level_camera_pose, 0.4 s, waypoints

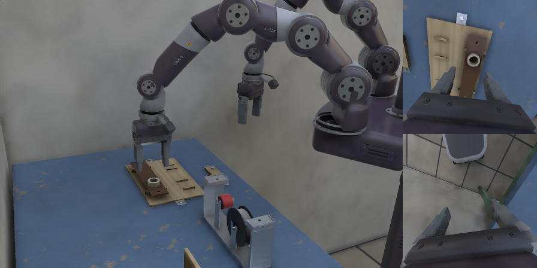R 179 444 1309, 0 100 0, -56 0 -83, 94. L -122 477 985, -1 100 0, -91 -1 -41, 65. Base. Camera 550, 1 37 93, 100 -3 0
R545611577500600500444500417094 L470619496499600500409499459065 B500500500

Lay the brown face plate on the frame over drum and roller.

L468632496
